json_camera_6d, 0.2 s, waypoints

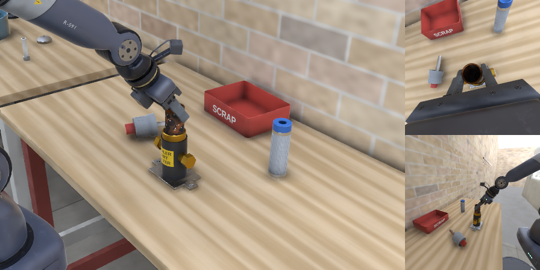R -57 -50 1110, 44 52 73, 63 40 -66, 41. Base. Camera 1509, 2 -87 -49
{"arm": {"position": [-0.057, -0.050, 1.110], "rotation": [0.636, -0.756, 0.154, 0.635, 0.399, -0.662], "gripper": 0.041}, "base": [0.000, 0.000, 0.000]}

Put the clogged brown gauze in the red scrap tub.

{"arm": {"position": [-0.057, -0.051, 1.110], "rotation": [0.636, -0.756, 0.154, 0.635, 0.399, -0.662], "gripper": 0.031}, "base": [0.000, 0.000, 0.000]}
